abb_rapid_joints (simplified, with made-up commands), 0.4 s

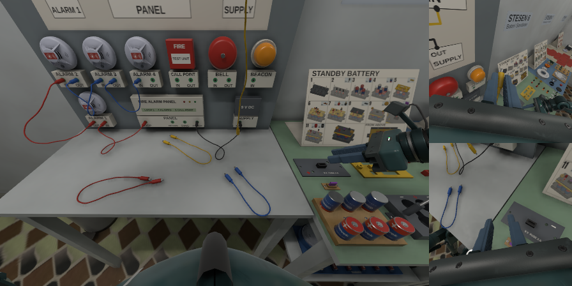R joints 87 99 -84 122 -68 52 -28, 408 -338 120, 50 50 -71, 70 -72 -1, 28. L joints 124 16 -72 75 -86 57 23, 512 -87 519, 60 -72 -35, -77 -64 0, 11. Torso joints 255. Base. Head 0 40. Camera 115 0 413, 77 0 -64, 0 -100 0
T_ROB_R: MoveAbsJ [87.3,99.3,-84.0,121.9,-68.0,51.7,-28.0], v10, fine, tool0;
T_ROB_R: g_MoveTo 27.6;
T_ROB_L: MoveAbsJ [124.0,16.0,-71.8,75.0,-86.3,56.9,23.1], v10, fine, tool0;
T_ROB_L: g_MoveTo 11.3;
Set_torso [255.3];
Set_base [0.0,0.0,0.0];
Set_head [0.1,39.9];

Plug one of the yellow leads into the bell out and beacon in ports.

T_ROB_L: MoveAbsJ [125.5,5.1,-73.3,65.8,-88.9,54.9,25.1], v200, fine, tool0;
T_ROB_L: g_MoveTo 0.0;
